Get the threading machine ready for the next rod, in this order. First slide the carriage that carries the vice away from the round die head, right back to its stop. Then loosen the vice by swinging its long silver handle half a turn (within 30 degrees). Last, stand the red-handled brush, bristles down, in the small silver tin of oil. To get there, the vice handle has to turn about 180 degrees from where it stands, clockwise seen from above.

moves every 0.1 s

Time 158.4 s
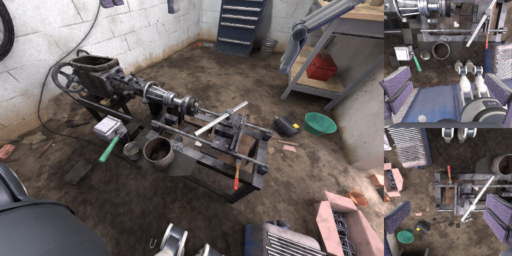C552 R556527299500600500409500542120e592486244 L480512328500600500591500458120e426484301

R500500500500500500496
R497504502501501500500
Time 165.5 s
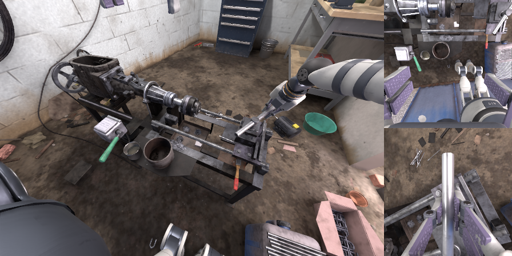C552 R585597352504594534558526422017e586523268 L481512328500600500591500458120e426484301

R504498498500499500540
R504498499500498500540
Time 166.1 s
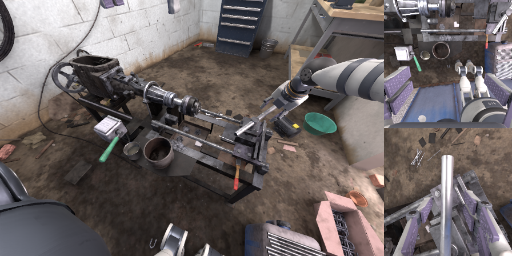C552 R586597352504594534559526423057e587522267 L480512328500600500591500458120e426484301

hold
hold
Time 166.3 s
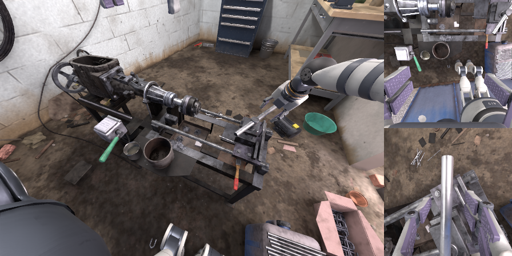C552 R586597352504594534559526423060e587522267 L480512328500600500591500458120e426484301

hold
R500493497 L504506497501500500500
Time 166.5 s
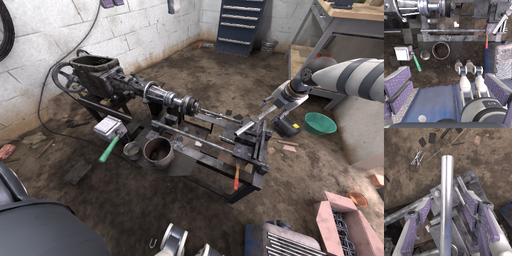C552 R586596351504594534559526423060e587522267 L481513328500600500591500458120e426484301

R500483494 L509514494503499499493
R502469488 L517525489505499498500e495511507
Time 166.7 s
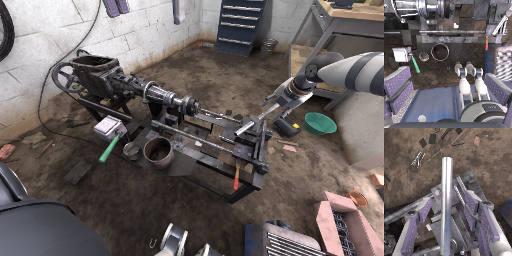C552 R586592350504594535559526423060e588519266 L483517327501600503591501459120e425485301

R506460482499500501500 L523534486506499497488e497517513
R516460477 L526539483507499496500e500519515
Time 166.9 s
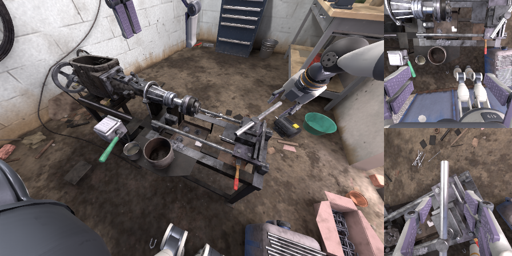C552 R588582345504594535559526423060e592512262 L489525323502600508591501459114e425488304

R524466475 L528541482507498496484e503514512
R523476479 L528542482507498496500e509512513
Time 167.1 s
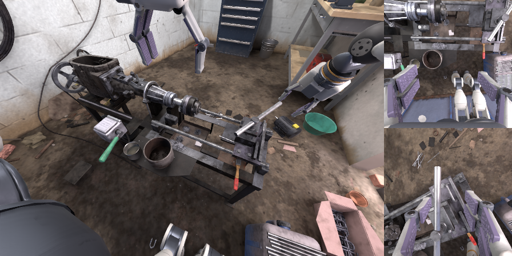C552 R592577341504594535559526423060e597507256 L493532320504599513592502460103e426491307

R516485487499500500500 L528541482507499496495e514511513
R508493494 L528542482507499496500e519507511
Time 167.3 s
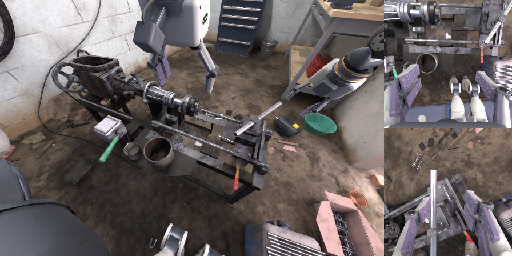C552 R596573338504594534559526423060e599505253 L501543316506598520592502462098e429493309

L528542482507498496495e524504510
L529541482508498495500
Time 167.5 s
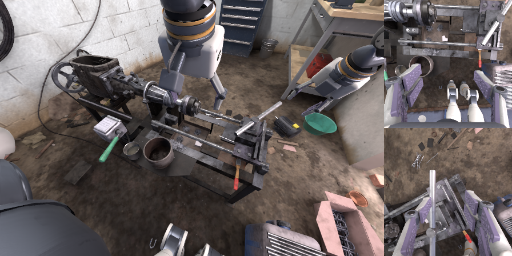C552 R596573338504594534559526423060e599505252 L505549313507597524593502463092e434494312

L529542482508499495495
L528543481507499496500
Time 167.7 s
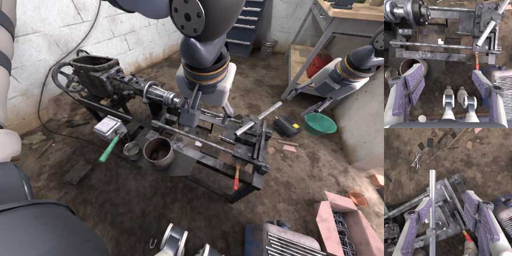C552 R596573338504594534559526423060e599505252 L513561308510594532594502465087e442493313

L528542481507499496495e549507505
L528541482507499496500e553511503
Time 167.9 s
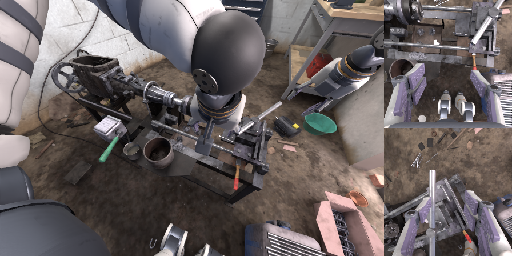C552 R596573338504594534559526423060e599505252 L519570304512592537594502466082e453494314

L528542482507499496495e557515499
L528543482508499496500e559518495
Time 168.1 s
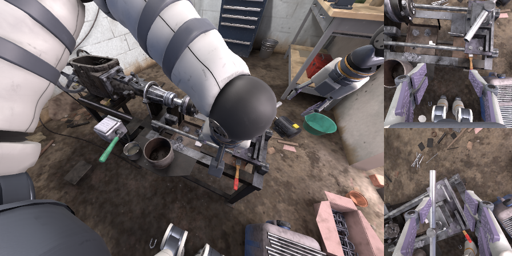C552 R596573338504594534559526423060e599505252 L525579301513590542594502467076e466497314

L528543482507499496494e558525491
L527542483507499496500e554529488
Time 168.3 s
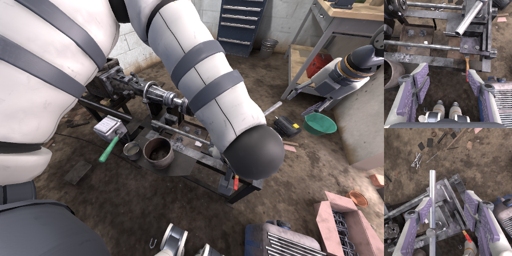C552 R596573338504594534559526423060e599505252 L530588297514587547595502468070e478502312

L526544483506499496500
L525545485505499496497
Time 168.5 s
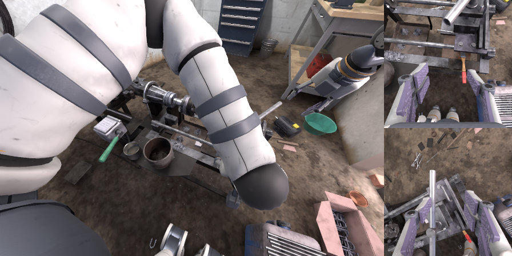C552 R596573338504594534559526423060e599505252 L536598294516584551595501469067e490509309

L524546486504500497494e537541483
L522548488503500498500e525553490
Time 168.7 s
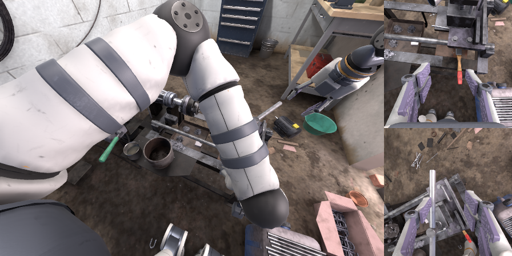C552 R596573338504594534559526423060e599505252 L541608291516583554595501470064e498518305

L520549489502500498497e513562495
L518548491e503565496
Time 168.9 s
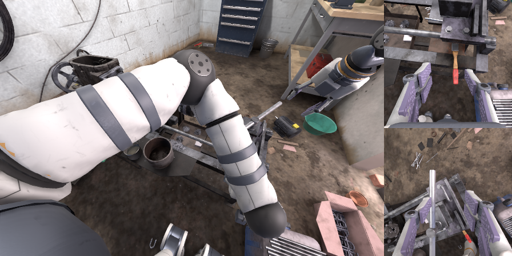C552 R596573338504594534559526423060e599505252 L544616289516582555595501470061e502531303

L516545492500501499500e498561493
L511535494e498543492
